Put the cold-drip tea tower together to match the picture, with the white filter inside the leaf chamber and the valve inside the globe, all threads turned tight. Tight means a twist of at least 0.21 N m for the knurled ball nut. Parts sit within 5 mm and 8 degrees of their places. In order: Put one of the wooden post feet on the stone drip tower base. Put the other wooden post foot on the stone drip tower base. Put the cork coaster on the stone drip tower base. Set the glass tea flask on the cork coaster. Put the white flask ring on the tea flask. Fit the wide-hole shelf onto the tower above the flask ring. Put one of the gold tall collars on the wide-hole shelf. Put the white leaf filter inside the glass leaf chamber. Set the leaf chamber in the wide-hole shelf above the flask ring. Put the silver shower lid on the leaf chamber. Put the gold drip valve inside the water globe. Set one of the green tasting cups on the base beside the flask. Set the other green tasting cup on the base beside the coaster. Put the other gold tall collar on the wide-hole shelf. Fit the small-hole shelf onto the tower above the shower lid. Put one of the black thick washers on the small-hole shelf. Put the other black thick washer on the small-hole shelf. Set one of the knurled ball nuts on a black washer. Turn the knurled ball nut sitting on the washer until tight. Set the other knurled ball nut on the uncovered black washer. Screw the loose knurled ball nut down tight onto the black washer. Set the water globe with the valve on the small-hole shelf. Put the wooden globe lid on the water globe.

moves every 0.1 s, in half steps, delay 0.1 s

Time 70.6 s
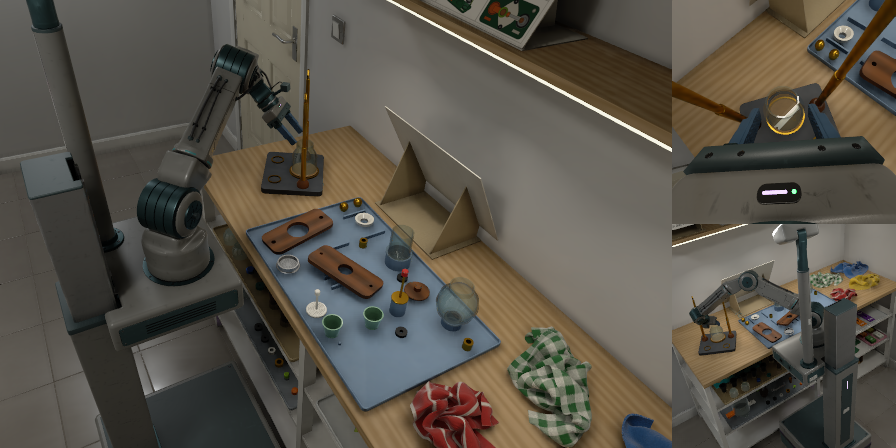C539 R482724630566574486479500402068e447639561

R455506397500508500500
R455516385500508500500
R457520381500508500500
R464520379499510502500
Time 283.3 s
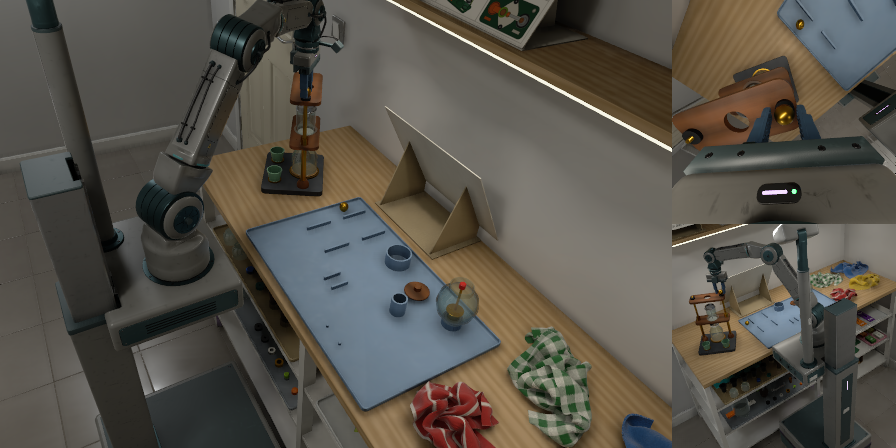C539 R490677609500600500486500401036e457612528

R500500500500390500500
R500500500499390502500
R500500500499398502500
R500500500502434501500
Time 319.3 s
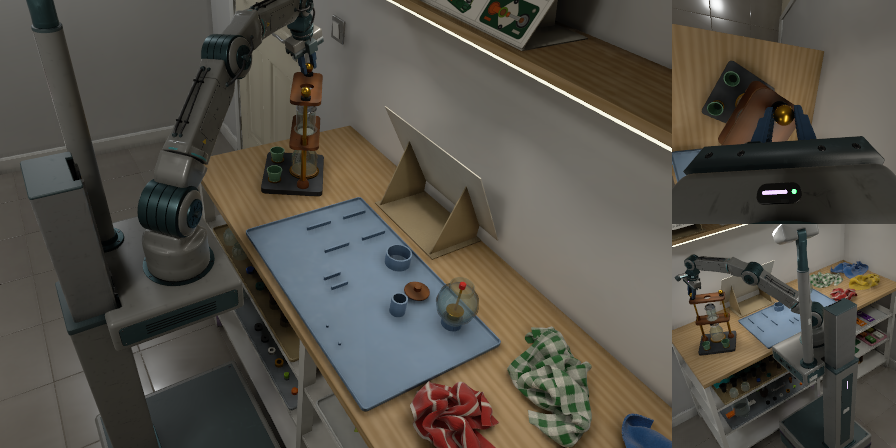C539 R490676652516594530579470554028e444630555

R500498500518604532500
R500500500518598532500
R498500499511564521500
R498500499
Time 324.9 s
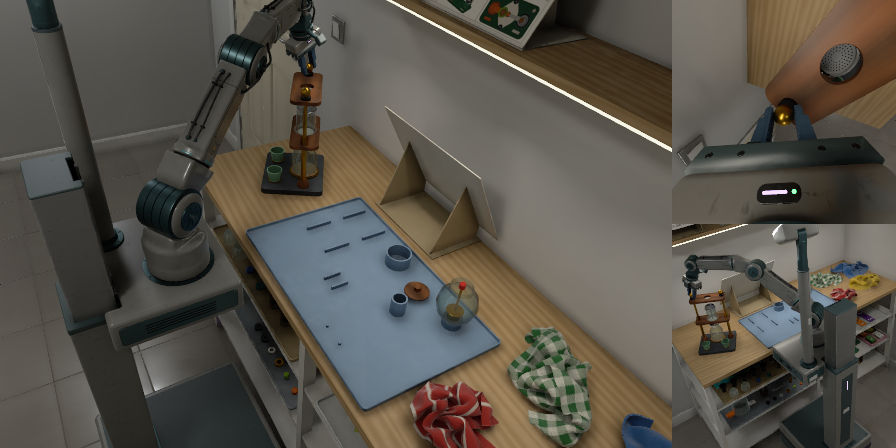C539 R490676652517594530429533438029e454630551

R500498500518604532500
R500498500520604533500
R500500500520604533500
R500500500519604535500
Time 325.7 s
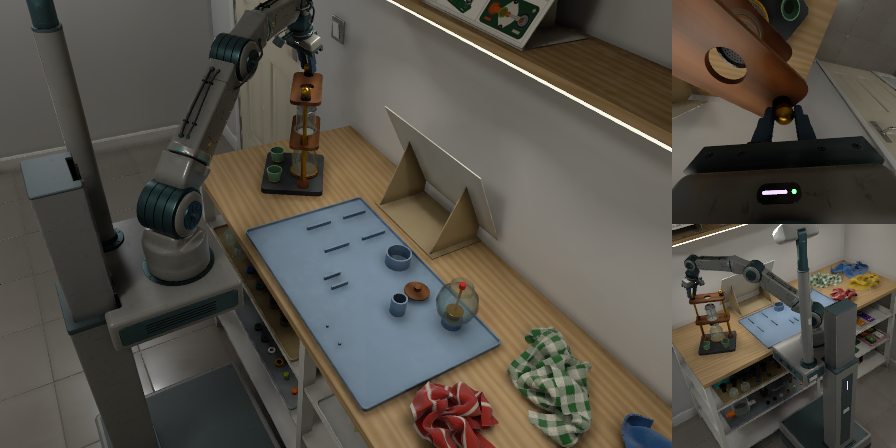C539 R490676652517594530432489573028e449629553

R500500500520604533500
R500500500520604533500
R500498500520604533500
R498498499520604533500
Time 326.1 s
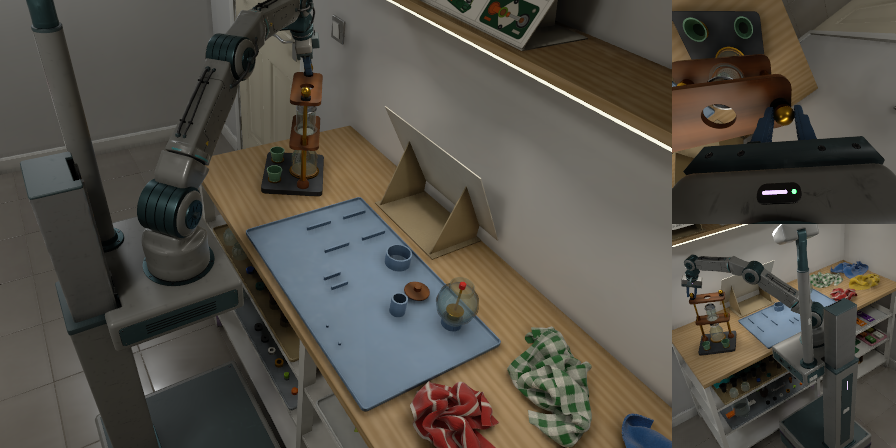C539 R490676652516594529503470595029e447630554

R498498499520606533500
R498498499520606533500
R498498499518604532500
R499498502518604532500
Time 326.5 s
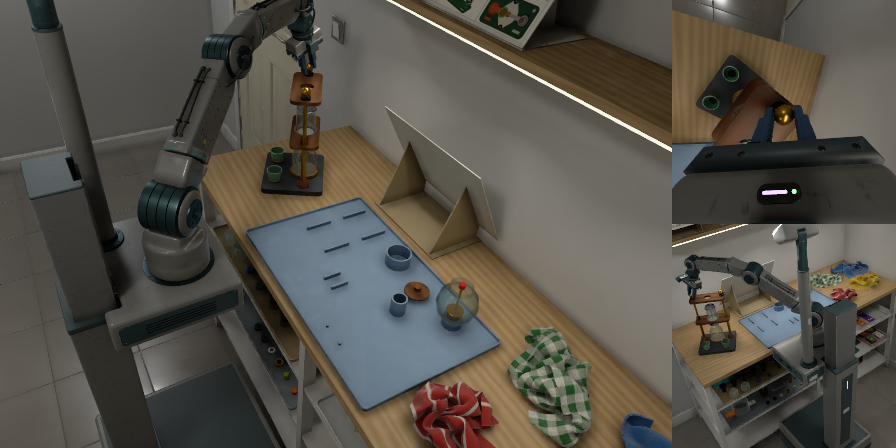C539 R490676652516594530573468561028e445630555

R499498502518604532500
R499498502520604533500
R500500500518598532500
R500500500511564521500
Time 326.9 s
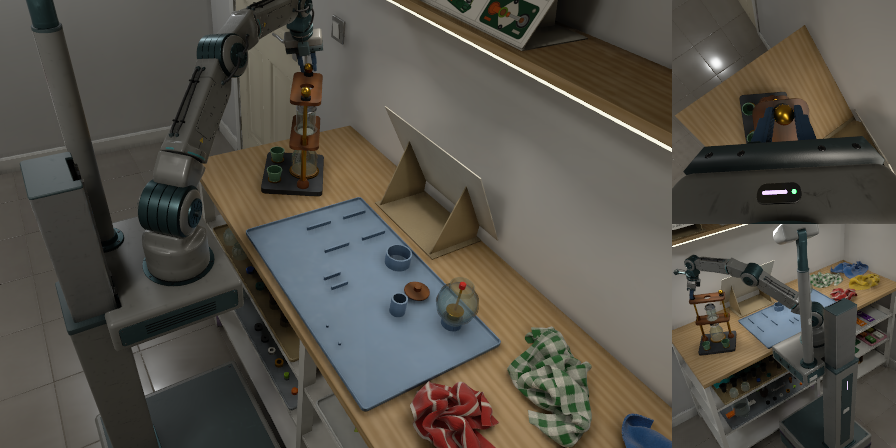C539 R490676652516594531599485491028e442630556

hold
hold
hold
R498502499498486499510
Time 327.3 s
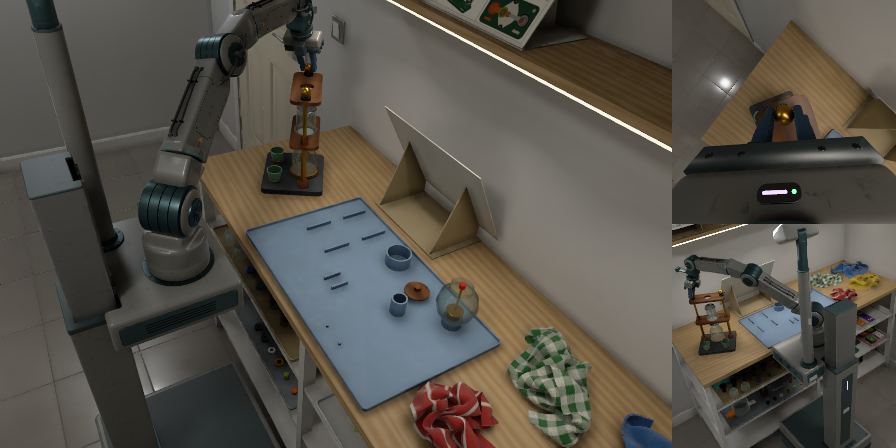C539 R490676652517594530596492472028e441630556

R498502499495468494508
R501500498489438481500
R500498500485412473500
R500498500483400469500
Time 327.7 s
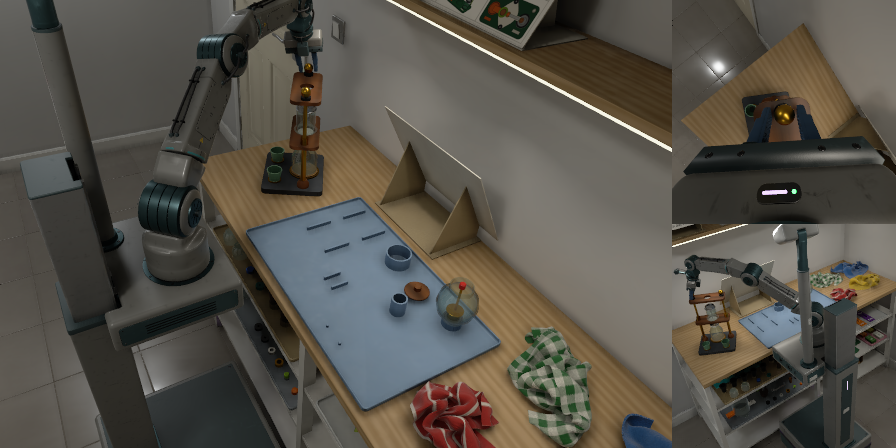C539 R490676652516594530598482504036e442630556

R501498498483396467500
R500498500483396467500
R500500500483396467500
R500502500482396468500
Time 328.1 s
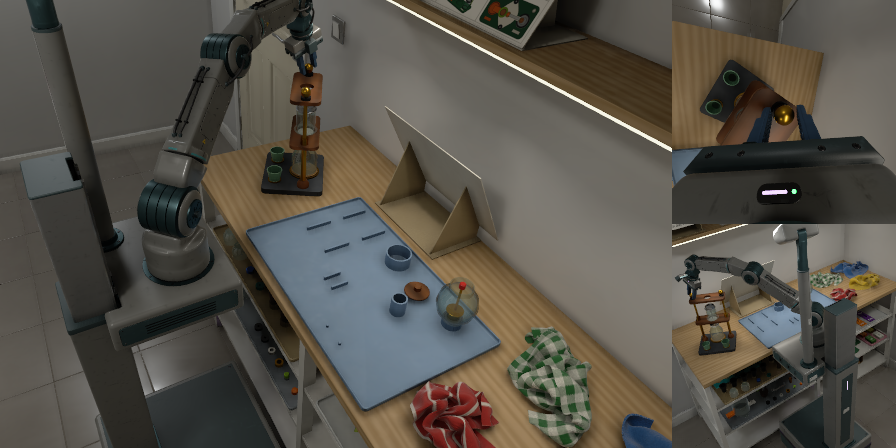C539 R489676652516594530563467570036e444629554

R501500498482396468500
R501500498482396468500
R500500500483396467500
R500500500481396465500
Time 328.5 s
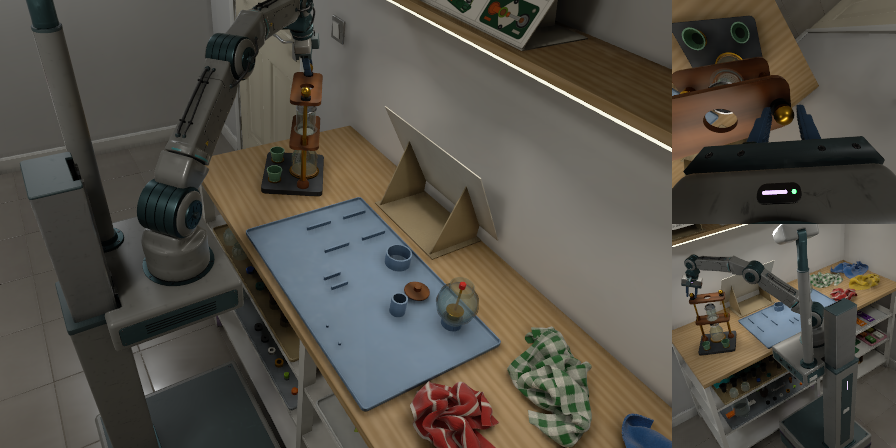C539 R490676652516594530491471595036e447629554

R500498500481396465500
R500500500482396468500
R501500498482396468500
R501500498482396468500
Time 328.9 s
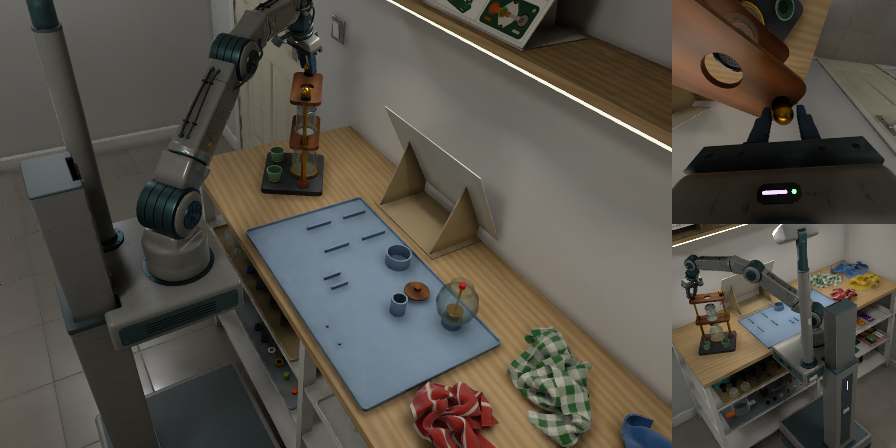C539 R490676652516594530424492564036e449629553

R498498499483396467500
R500500500483396467500
R500500500483396467500
R501500498480396467500
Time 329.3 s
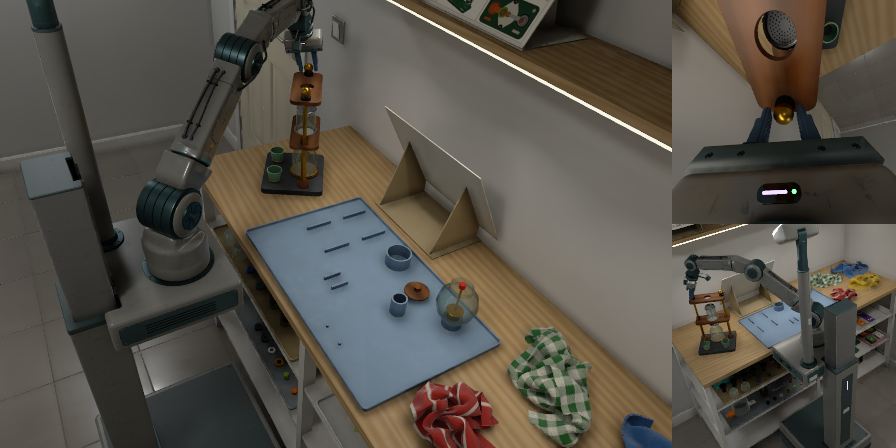C539 R490676652516594530402519495036e452629551

R500500500480396467500
R500500500482396468500
R500500500483396467500
R501498498483396467500
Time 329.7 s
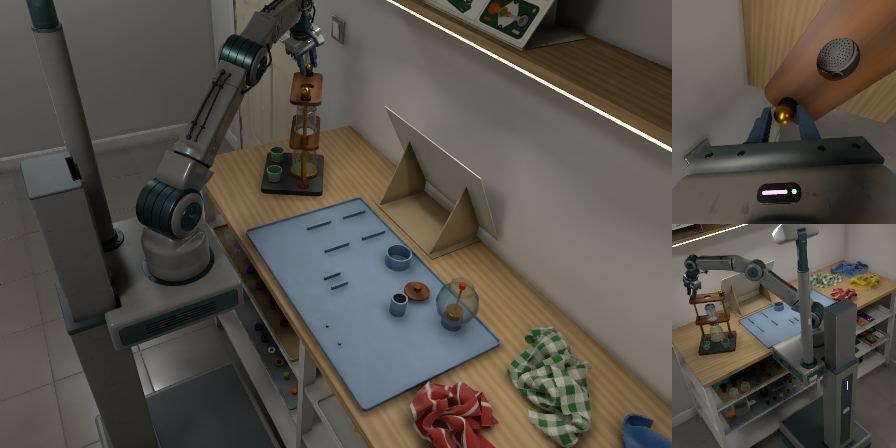C539 R490676652516594530438533429036e454630551

R500498500483396467500
R500500500482396468500
R500502500482396468500
R501500498483396467500
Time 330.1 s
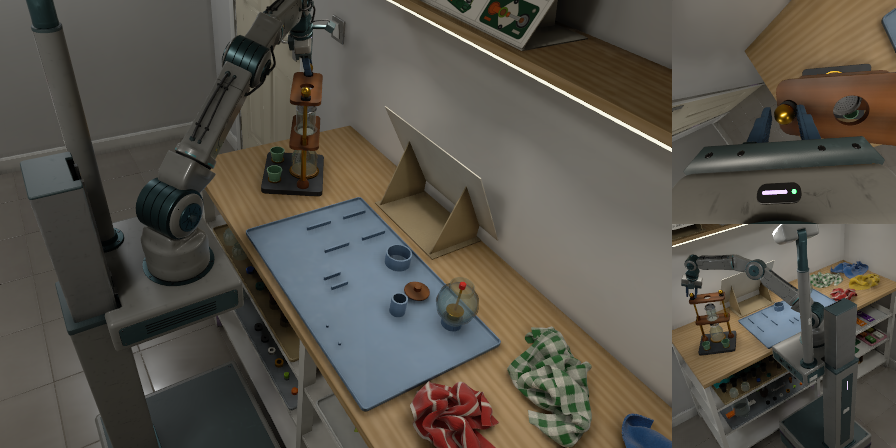C539 R490676652516594530511529405036e457630550

R500500500483396467500
R501498498483396467500
R500500500483404469500
R500500500487438480500
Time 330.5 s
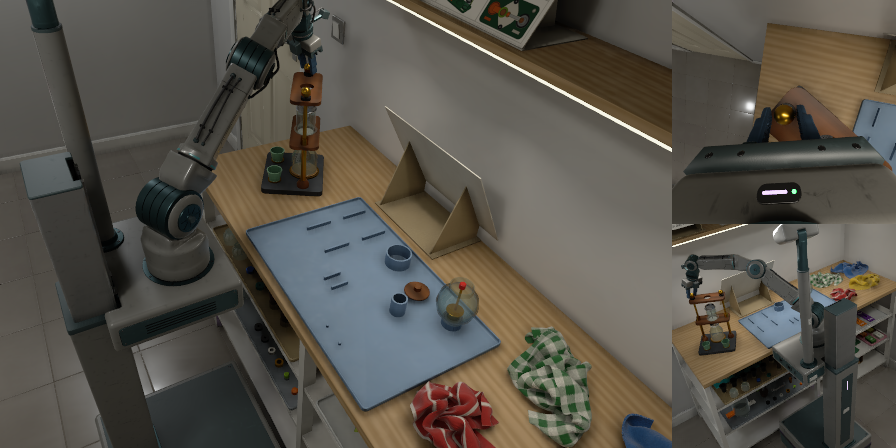C539 R490676652516594531577507437036e459631549

hold
R500500500500496500500
hold
R501498498500500500500
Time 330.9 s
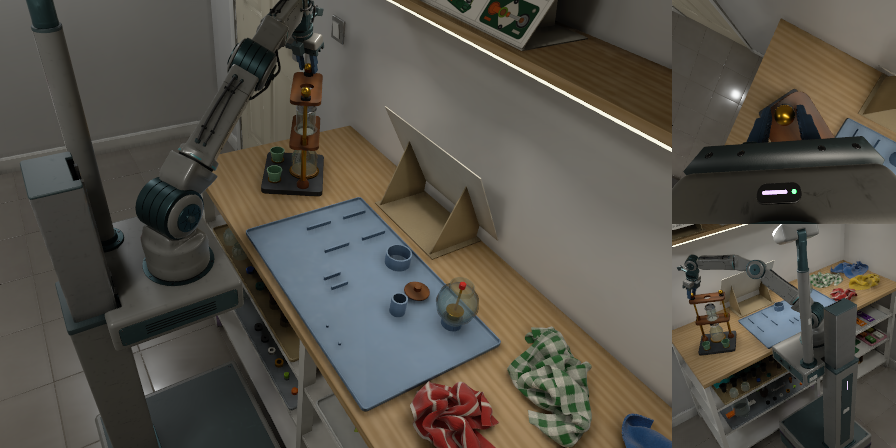C539 R490676652516594530588501452036e460632550

hold
hold
R500500500502514504488
R501500498507532510500
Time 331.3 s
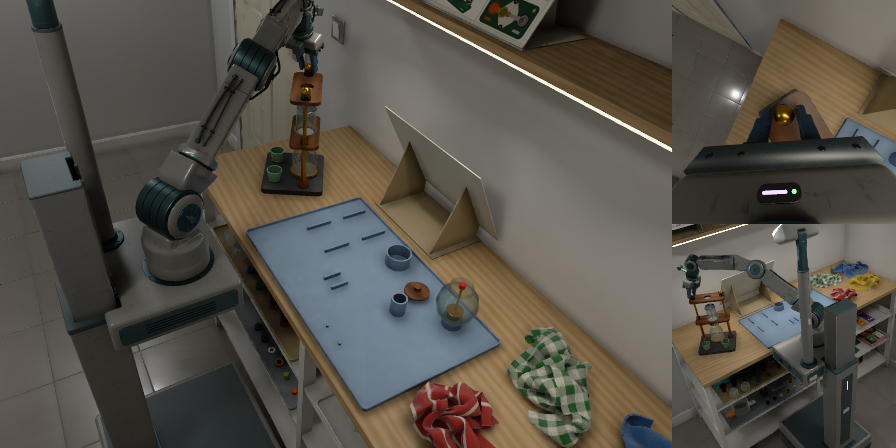C539 R490676652516594530588500452036e460632550

R500500500513562520500
R500500500516586528500
R500500500517600531500
R498500499517604533494
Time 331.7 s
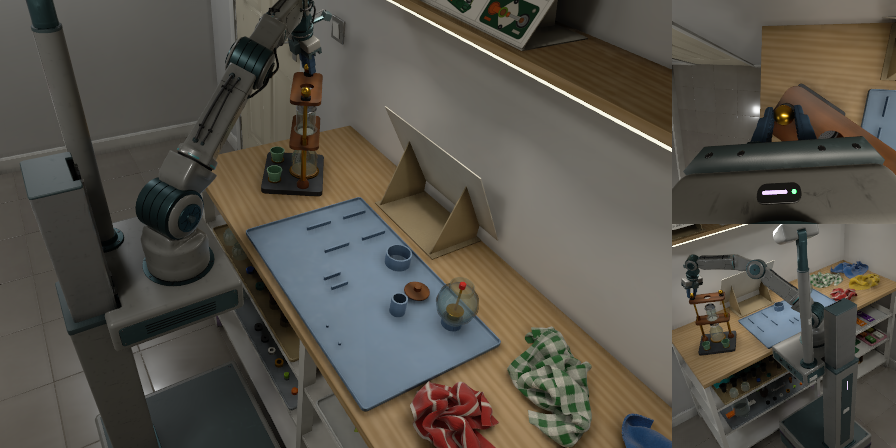C539 R490676652516594531554518418029e459631549

R498500499519606535500
R497500500520604533500
R500498500520604533500
R500498500520604533500
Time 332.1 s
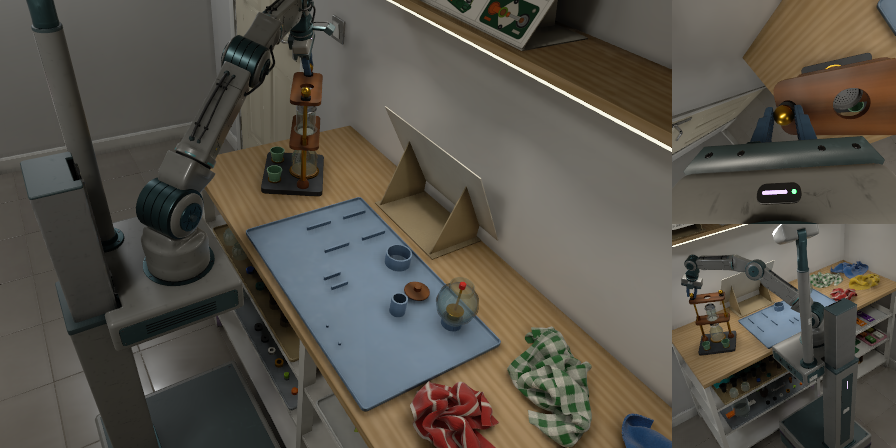C539 R490676652516594529480532408029e456630551

R500498500520604533500
R500498500521604531500
R499498502518606532500
R499498502518606532500
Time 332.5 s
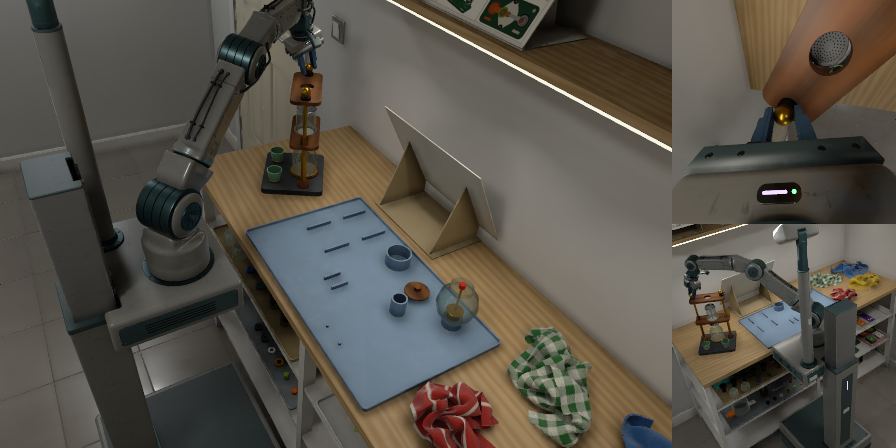C539 R490676652516594530417530453029e454629551

R500500500518604532500
R500500500520604533500
R500500500519604535500
R500500500519604535500
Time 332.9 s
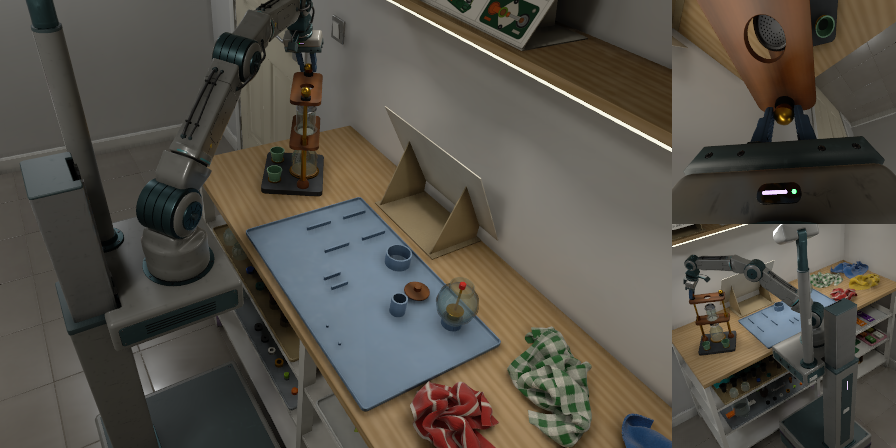C539 R490676652517594530404509526029e451629552

R500502500519604535500
R500502500519604535500
R500500500519604535500
R500500500518604532500
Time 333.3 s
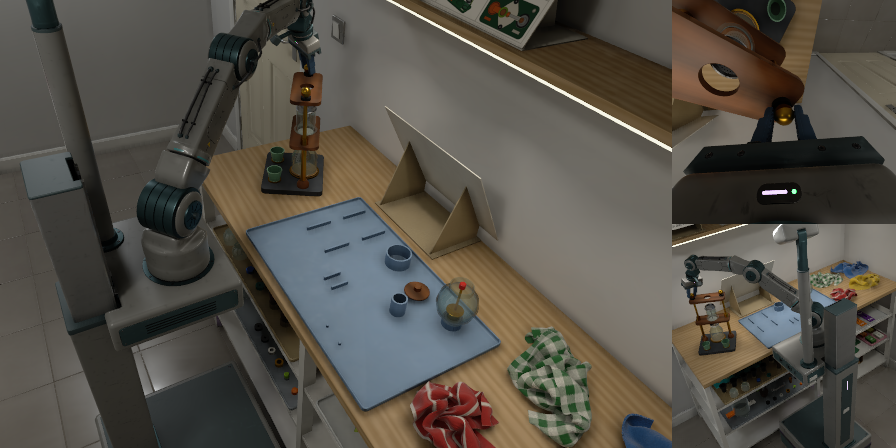C539 R490676652516594529448483583029e449629553

R500500500520604533500
R499498502520604533500
R499500502520604533500
R500500500521604531500
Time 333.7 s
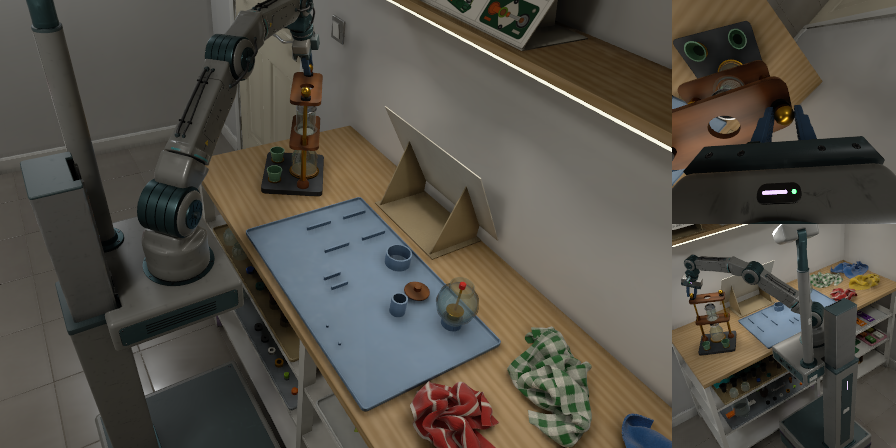C539 R490677652516594529523468592029e447630554

R500500500521606531500
R500500500520606533500
R500500500520604533500
R500500500517604533500
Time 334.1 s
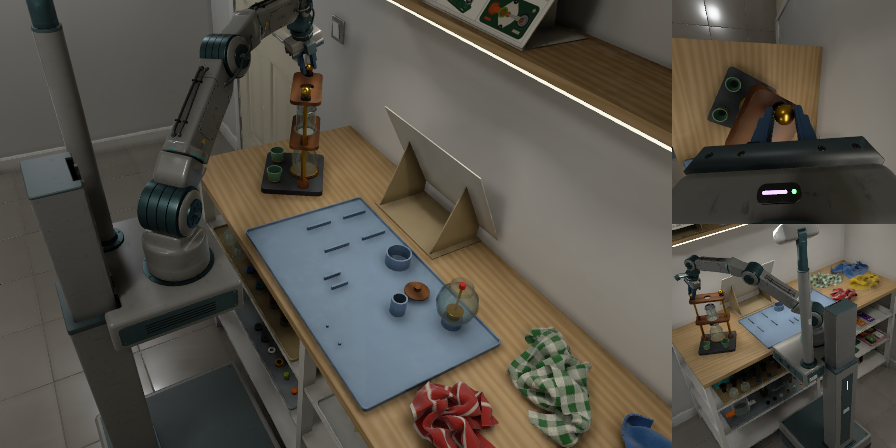C539 R490676652516594530584471545029e444630555

R500500500517604533500
R499502502517598531500
R499502502513564520500
hold
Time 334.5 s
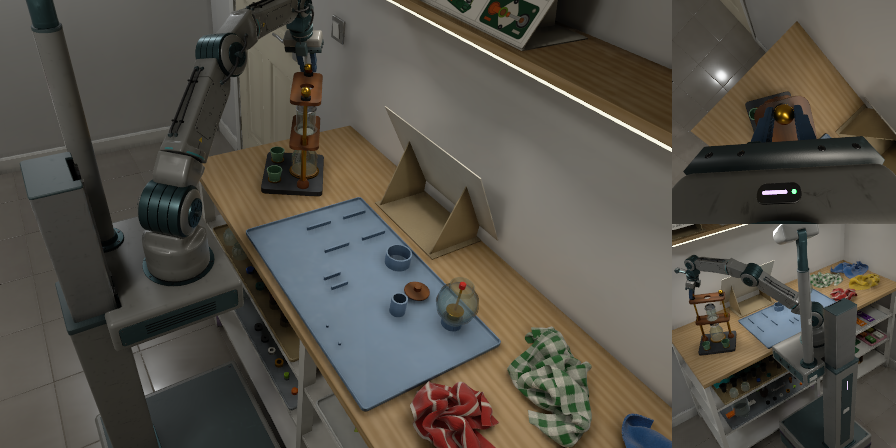C539 R490676652517594530597490477028e441630556

hold
hold
R500502500497486498510
R500502500493468492508
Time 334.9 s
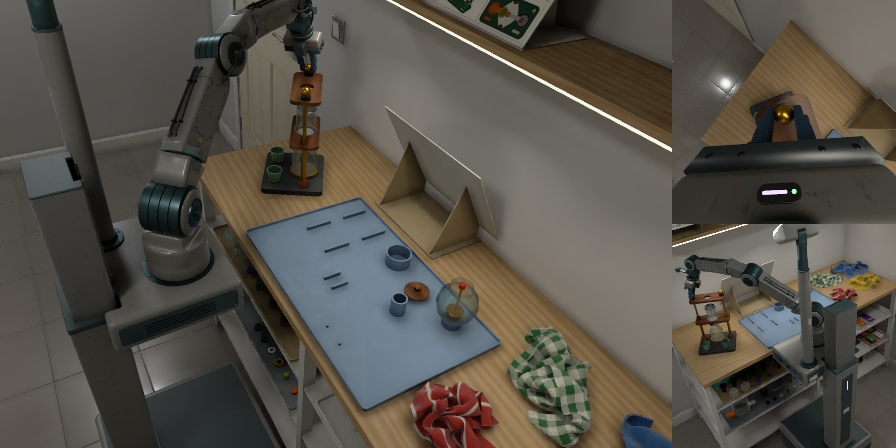C539 R490676652517594530596492473028e441630556

R500500500489438481500
R500498500485412473500
R501498498484398468500
R501500498483396467500
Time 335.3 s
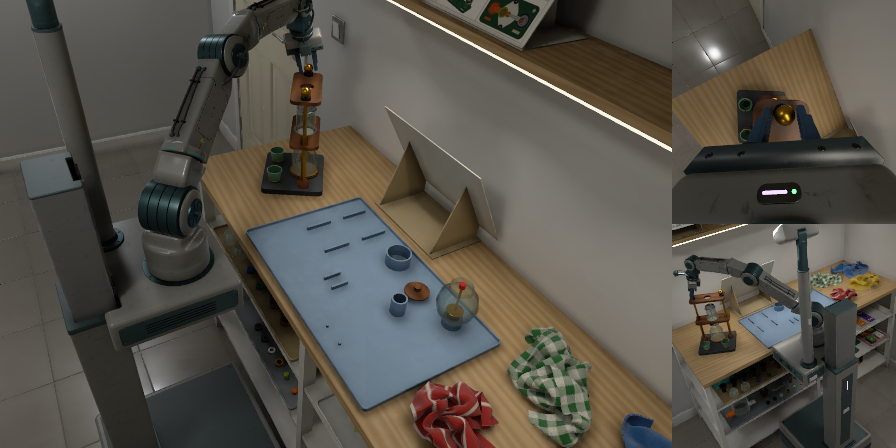C539 R489676652516594530595477522036e443630556

R501500498482396468500
R500498500482396468500
R502500501482396468500
R501500498483396467500
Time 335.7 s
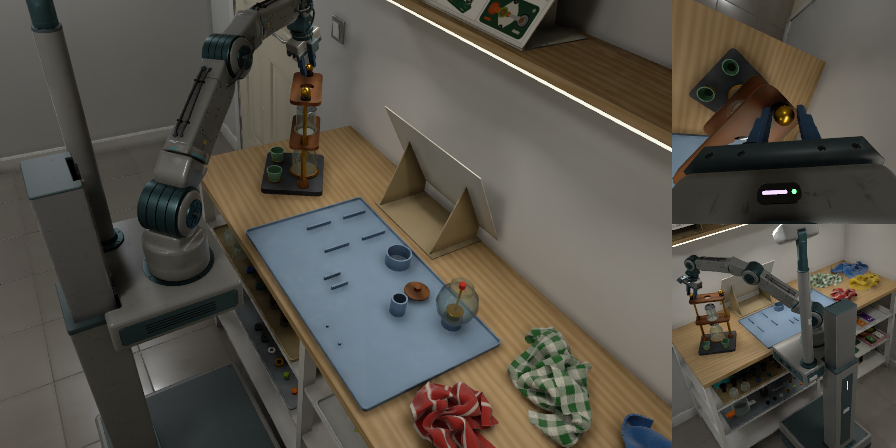C539 R489677652515594530547466581036e445630554

R503502500483396467500
R501500498483396467500
R500500500483396467500
R500500500483396467500
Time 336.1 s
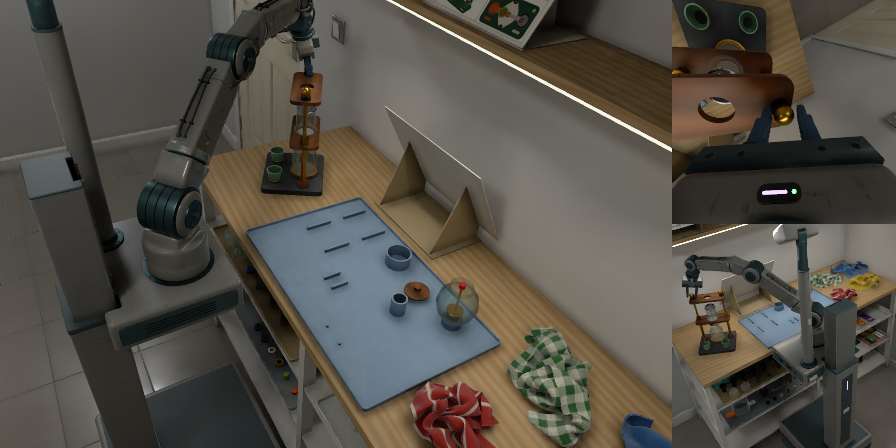C539 R490676652516594530472475593036e448629553

R500500500480396467500
R500500500480396467500
R500500500482396468500
R498498499483396467500
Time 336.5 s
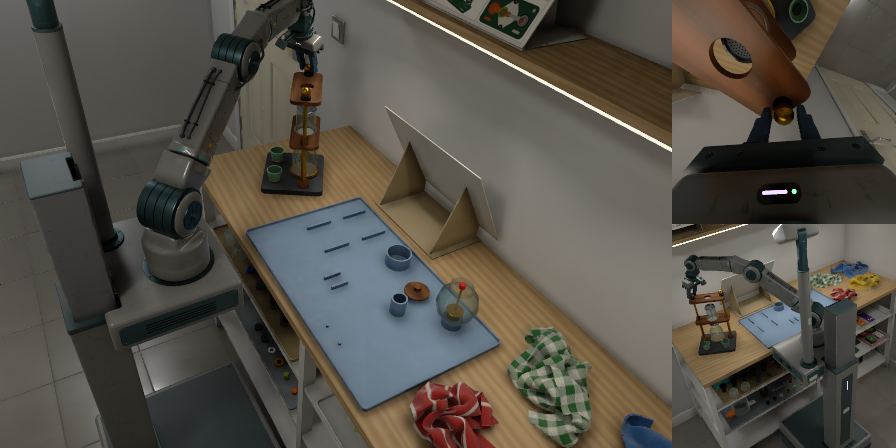C539 R490677653516594530413499549036e450630553

R501498498483396467500
R500500500482396468500
R501502498482396468500
R500500500483396467500
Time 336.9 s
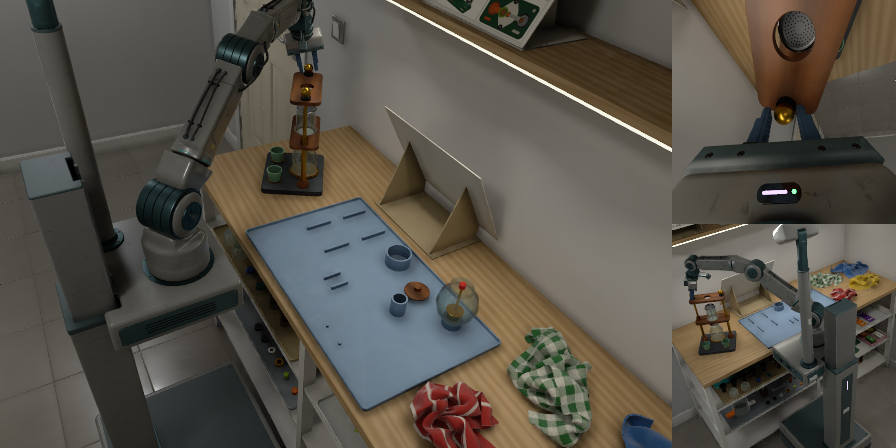C539 R490677652516594530406523477036e453629551

R500498500483396467500
R500500500481396465500
R500502500480396467500
R503500500483396467500
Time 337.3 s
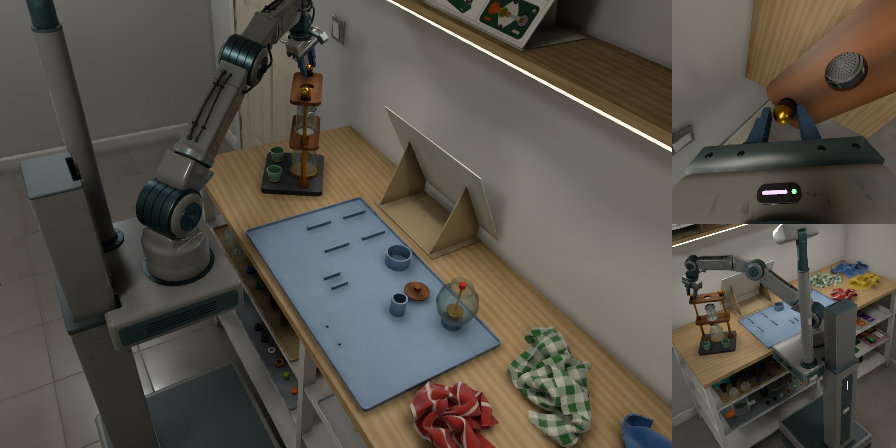C539 R489677652517594530455534418036e455630551

R502500501483396467500
R503500500483396467500
R500500500482396468500
R500500500482396468500
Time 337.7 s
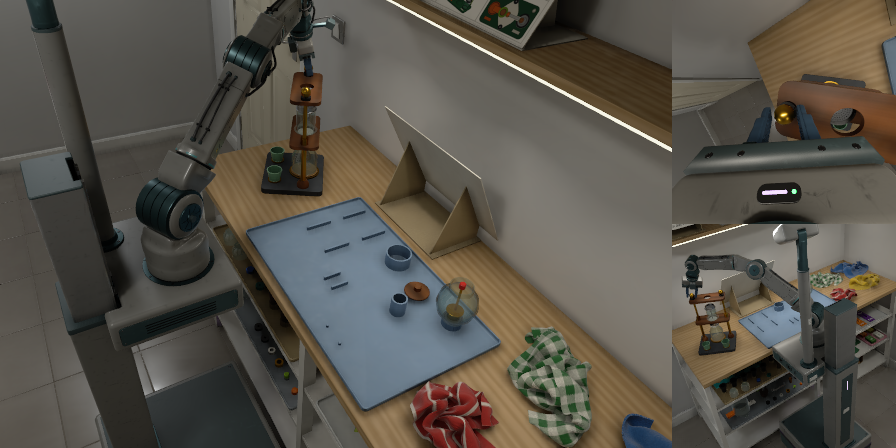C539 R490676652516594530530525408036e457630550

R501500498482396468500
R501500498483404469500
R500500500490438480500
R500500500496474492500
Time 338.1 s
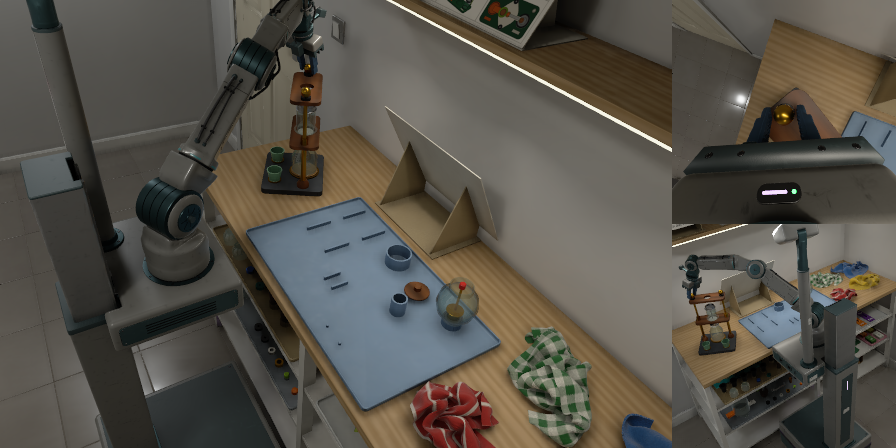C539 R490677652516594530586502448036e460632549

hold
hold
R500498500504514505488
R500498500505534509500
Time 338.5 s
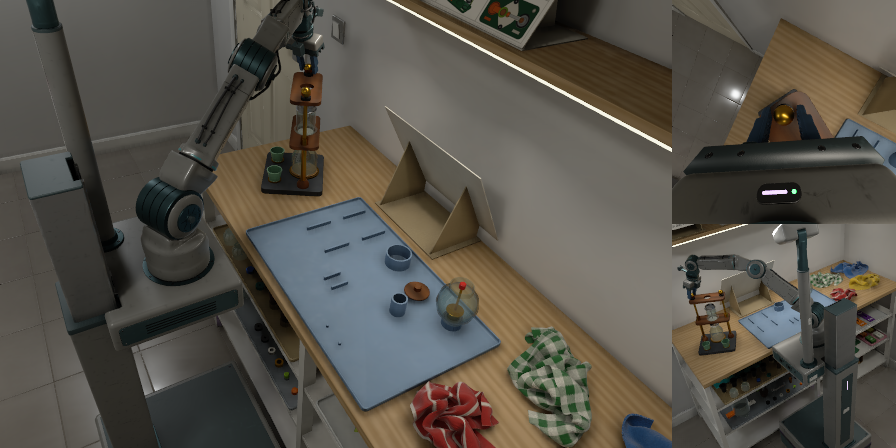C539 R490677652516594530588501452031e460632549

R500498500511564519500
R500500500516590528500
R498500499519604535494
R498500499519608535500
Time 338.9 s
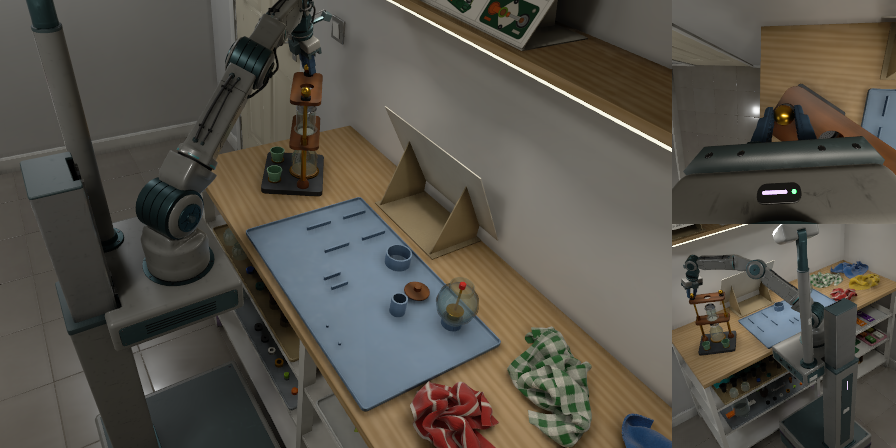C539 R490676652516594530553517417029e459631550

R502500501520608533500
R502500501522608534500
R502500501522610534500
R504500501519610535504
